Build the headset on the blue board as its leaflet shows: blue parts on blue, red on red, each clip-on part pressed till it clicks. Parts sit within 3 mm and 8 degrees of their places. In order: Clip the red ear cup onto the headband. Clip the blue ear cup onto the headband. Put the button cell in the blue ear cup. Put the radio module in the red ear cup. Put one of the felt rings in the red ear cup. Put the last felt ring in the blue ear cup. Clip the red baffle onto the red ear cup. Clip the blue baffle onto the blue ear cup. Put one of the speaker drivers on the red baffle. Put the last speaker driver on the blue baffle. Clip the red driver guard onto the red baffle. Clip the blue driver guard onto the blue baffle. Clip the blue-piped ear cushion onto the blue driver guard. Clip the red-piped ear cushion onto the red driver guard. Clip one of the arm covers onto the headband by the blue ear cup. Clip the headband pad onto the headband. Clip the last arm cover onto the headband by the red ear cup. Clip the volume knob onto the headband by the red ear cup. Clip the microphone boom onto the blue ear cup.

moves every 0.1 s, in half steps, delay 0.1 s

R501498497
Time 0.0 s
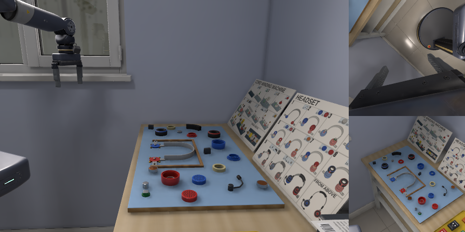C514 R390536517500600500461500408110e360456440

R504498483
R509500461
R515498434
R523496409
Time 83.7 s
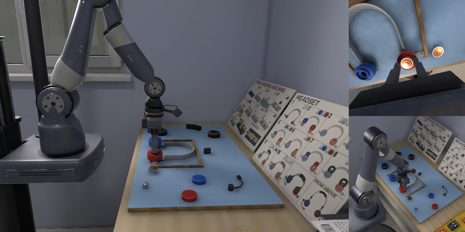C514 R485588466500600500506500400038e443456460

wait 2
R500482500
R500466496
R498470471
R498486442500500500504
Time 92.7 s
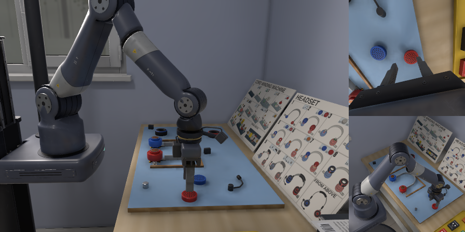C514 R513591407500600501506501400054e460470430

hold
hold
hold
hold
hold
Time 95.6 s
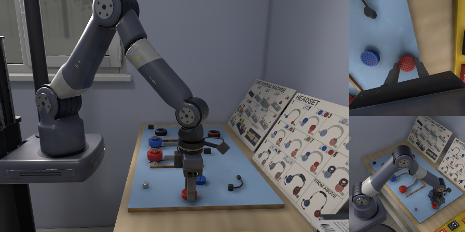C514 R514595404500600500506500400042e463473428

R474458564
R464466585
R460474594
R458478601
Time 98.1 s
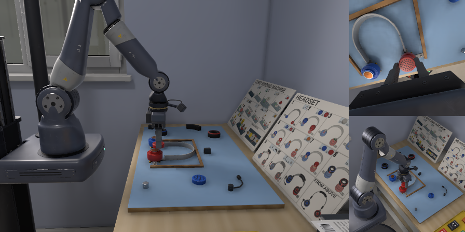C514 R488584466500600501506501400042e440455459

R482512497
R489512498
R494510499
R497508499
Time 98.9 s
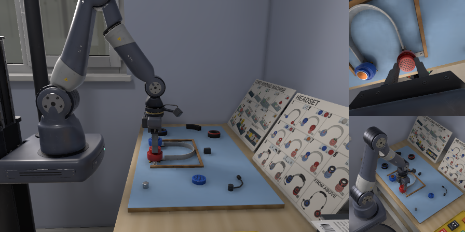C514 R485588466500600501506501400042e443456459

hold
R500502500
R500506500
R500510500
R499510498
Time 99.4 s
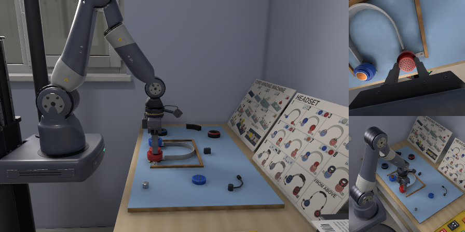C514 R485589466500600500506500400042e443457459

R499514498
R499518498
hold
hold
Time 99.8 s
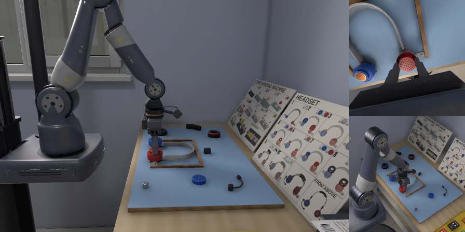C514 R485590466500600501506501400043e444457460

hold
R500508500
R500502500500500500510
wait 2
R499500498
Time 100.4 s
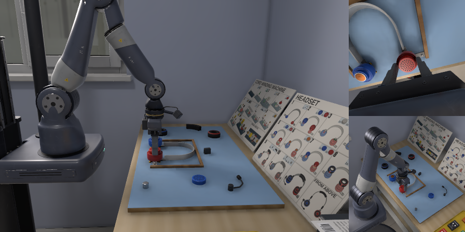C514 R485590466500600500506500400052e444457460

R499498498
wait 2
R499474498
R504450495
R528454470
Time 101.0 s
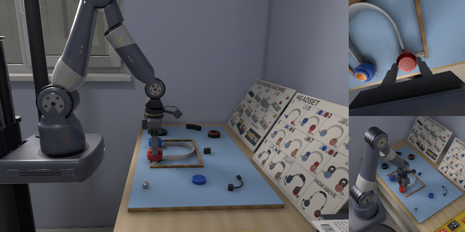C514 R485588466500600500506500400052e442456459

R553478442
R568498428
R570508427
R570514424
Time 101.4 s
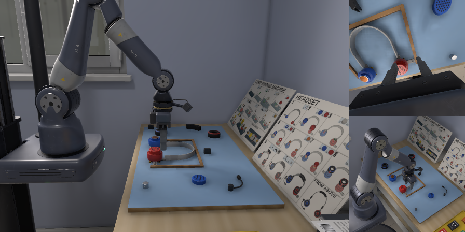C514 R495582456500600501506501400052e443456455

R569518425
R570522427
R569524430
R558522439
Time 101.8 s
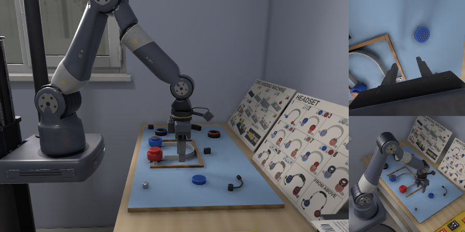C514 R510586440500600501506501400052e455463447

R546520449
R532518465
R521514477
R510506489
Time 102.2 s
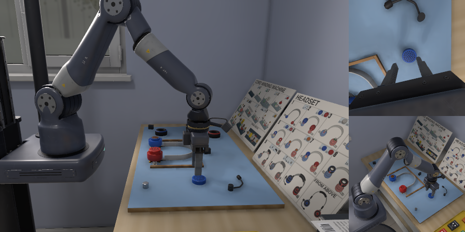C514 R521590429500600501506501400052e464470441

R502500496
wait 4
R498500501
hold
hold
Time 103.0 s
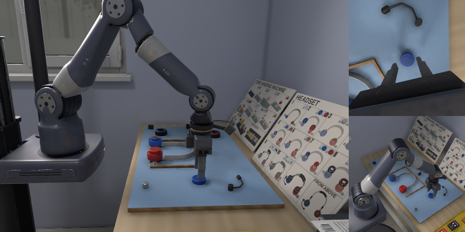C514 R522591428500600500506500400052e465471440

R498498501
hold
R497502499
R496516498
R498528497
R499528498
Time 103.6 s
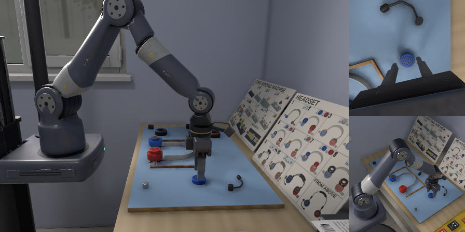C514 R522594427500600500506500400052e465472440

R500520500
hold
hold
R497498499500500500480
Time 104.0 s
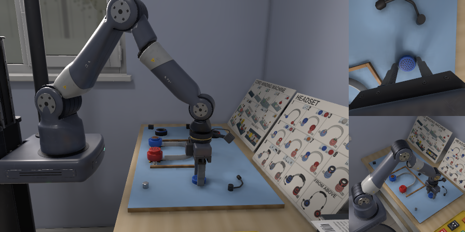C514 R522598427500600500506500400052e468474440

R497500499
hold
hold
hold
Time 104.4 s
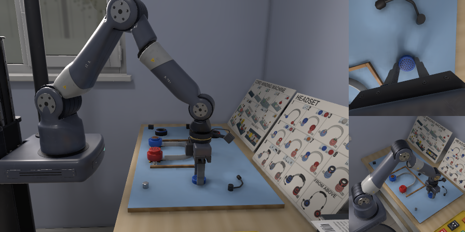C514 R522598427500600500506500400043e468474440

hold
R500472500
R497448507
R480446539
R461458572
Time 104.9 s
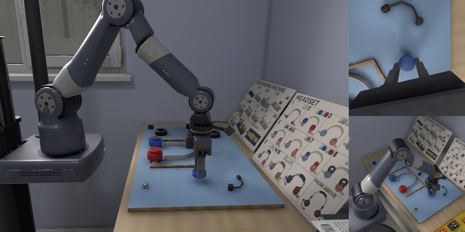C514 R522591429500600500506500400042e465472441

R452468592
R451478598
R449484599
R449486599
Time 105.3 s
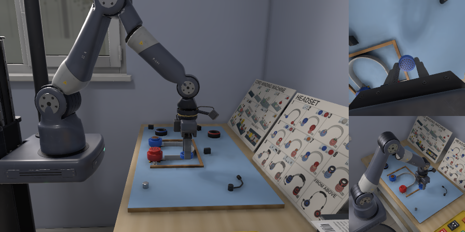C514 R512585449500600500506500400042e456463450

R450488601
R451490598
R451492598
R452494599
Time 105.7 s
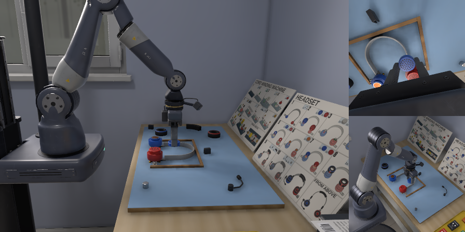C514 R501582470500600500506500400042e448459460

R450498601
R450500596
R458502584
R468506568
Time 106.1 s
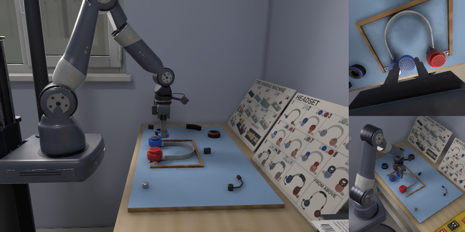C514 R490582492500600500506500400042e442457469

R476508548
R484508531
R491504515
hold
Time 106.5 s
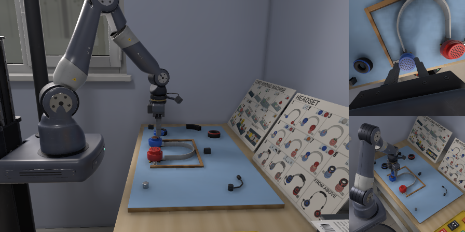C514 R486584501500600500506500400042e441458474

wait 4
R501500497
hold
hold
hold
R489504498
R481508496
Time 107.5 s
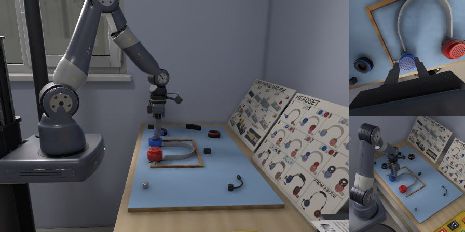C514 R486584501500600501506501400042e441458475

R482510497
R489512498
R493512497
R499508498
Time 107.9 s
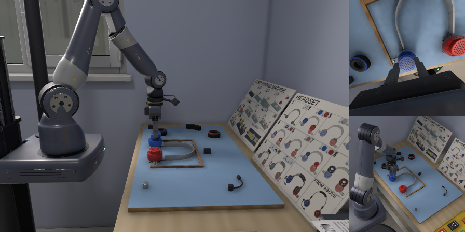C514 R483586501500600501506501400042e441458475

R499506498
R499506498
R499506498
hold
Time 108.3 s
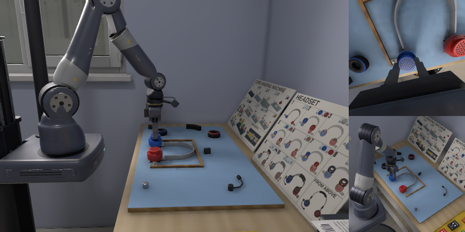C514 R483588501500600501506501400043e442459476

hold
hold
R498500497
R498498497
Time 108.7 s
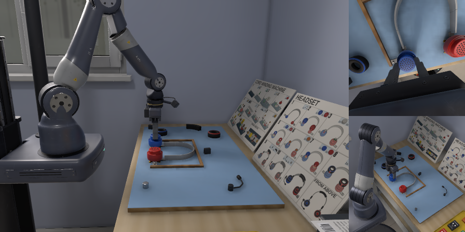C514 R483588501500600501506501400042e442459476

R499498498501500494500
R500500500501500490500
R498502501500500488500
R499502498501500490500
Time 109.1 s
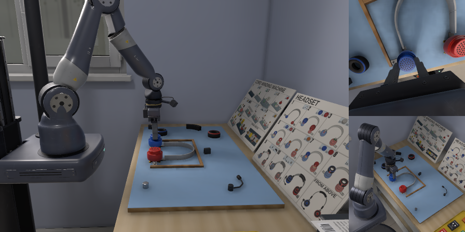C514 R483588501504600501506501400042e441458476

R499500498
hold
hold
R499502498
R499508498
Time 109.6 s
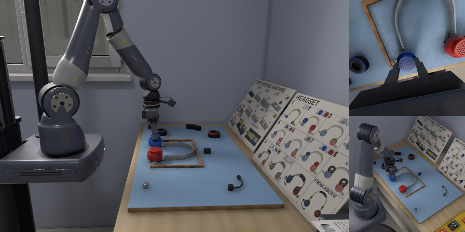C514 R482588501508600501506501400042e440458476

R501510497499500498500
R501510497
R499514498500500500500
R499518498
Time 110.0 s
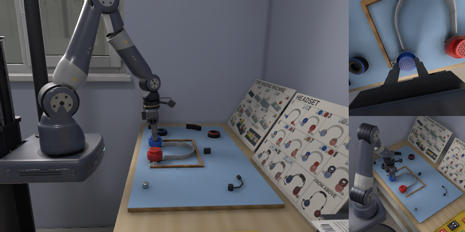C514 R482589501509600501506501400042e440458476

hold
hold
R499508498
R499502498498500501510
hold
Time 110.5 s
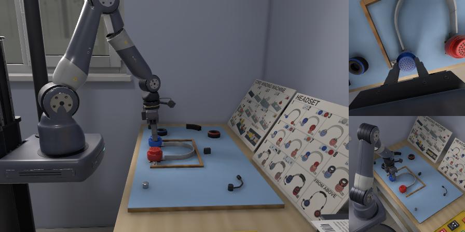C514 R482590501509600501506501400042e441458476

hold
hold
hold
hold
R499472498
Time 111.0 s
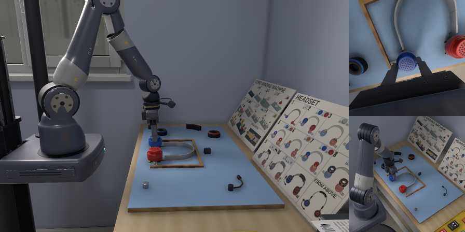C514 R482590501508600500506500400052e441459477

R500448504
R504454536501500502500
R506474572500500504518
R510494593499500506500
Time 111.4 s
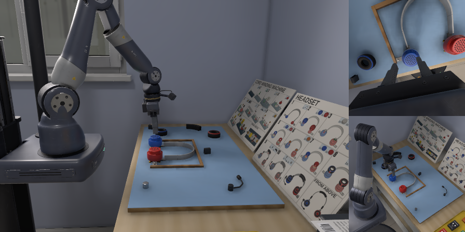C514 R483582506507600501506500400053e436456475

R510508598500500504500
R509518596500500504500
R508522594500500504500
R507522581500500504500
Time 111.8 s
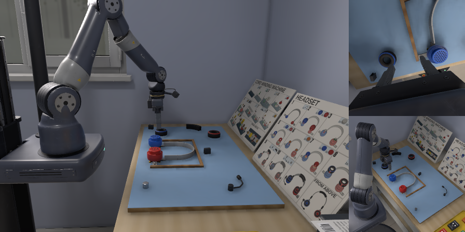C514 R485584528504600500506499400070e440461486

R507520562500500504500
R505518544502500503500
R502514529502500503500
R501508513
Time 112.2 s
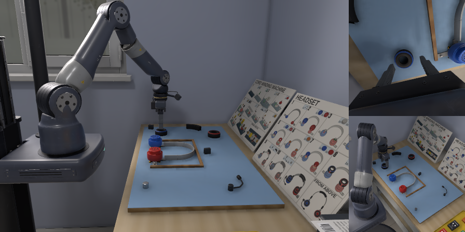C514 R486589541501600500506500400070e445469496

hold
hold
hold
R499514498
R498528501
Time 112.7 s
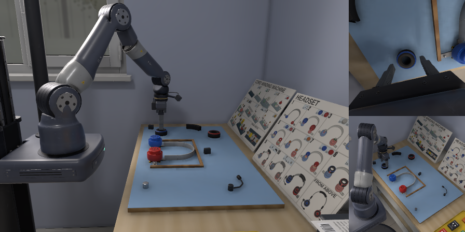C514 R486589542500600500506500400070e446470497

R498530501
R500524500
R499518498
R499512498
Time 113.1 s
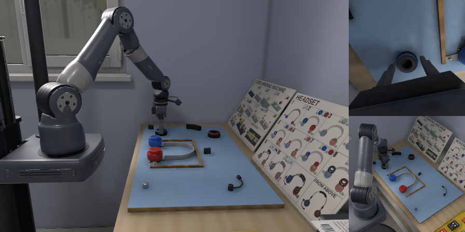C514 R486595542500600500506500400070e448473500

hold
R499500498
R499498498500500500480
hold
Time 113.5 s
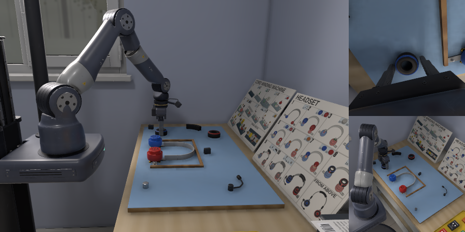C514 R486597542500600500506500400070e449474501

hold
hold
hold
hold
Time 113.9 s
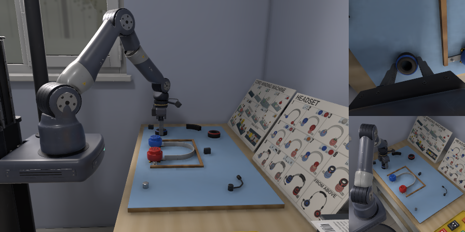C514 R486597542500600500506500400055e449474501

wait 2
R499480498
R500462493
R498450468
R499450439
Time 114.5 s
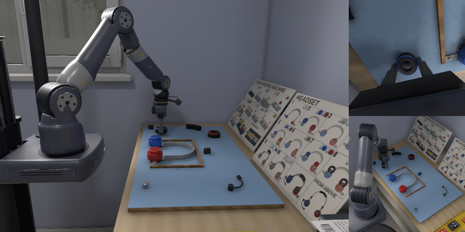C514 R486593542500600500506500400053e447472499

R500454415
R499464401
R498472397
R498478397
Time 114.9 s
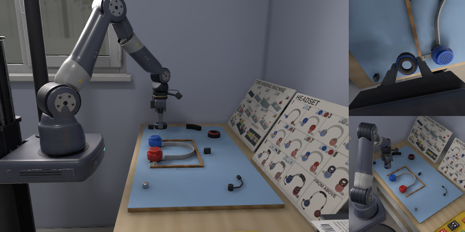C514 R486584525500600500506500400053e443463487

R500488410
R500498426
R499506446
R499510465
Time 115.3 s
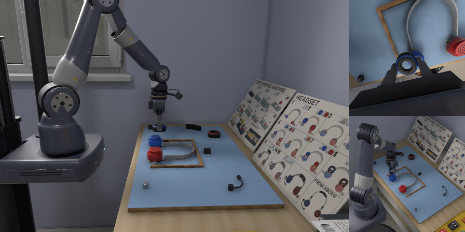C514 R486581506500600500506500400053e440458476

R500506481
hold
hold
hold
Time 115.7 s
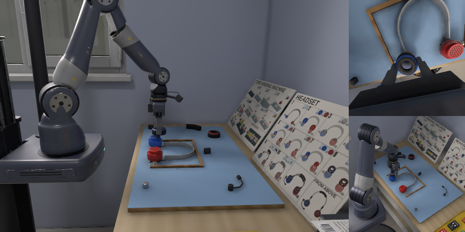C514 R486582501500600500506500400053e440458474

R487504499
R477508498
R479510497
R486510497
R492510498
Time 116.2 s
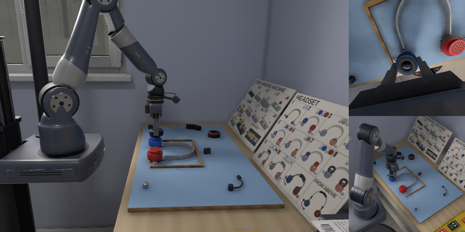C514 R483584501500600500506500400055e439457474

R496508498
R499506498
R499506498
R500504500500500500504
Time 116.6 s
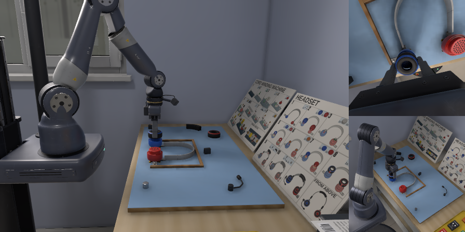C514 R482586501500600500506500400057e440458475

hold
hold
hold
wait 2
R499508498
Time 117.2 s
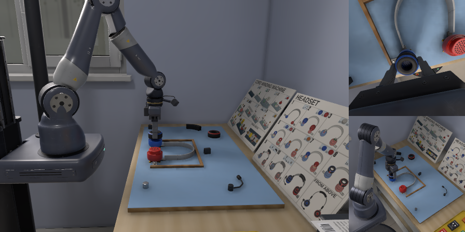C514 R482587501500600500506500400058e441458476

R499516498
R499516498
R499510498
R499514498
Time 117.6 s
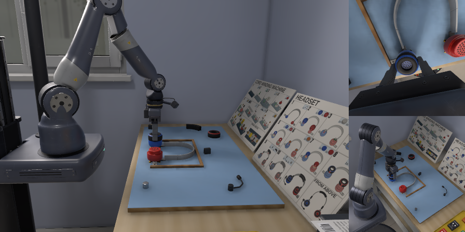C514 R482589501500600500506500400058e442459477

R499518498
hold
hold
R499512498
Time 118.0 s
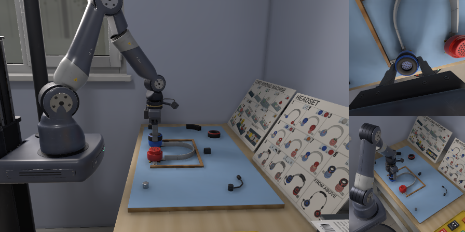C514 R482590501500600500506500400058e443460477

hold
hold
R499506498
R499502498500500500511
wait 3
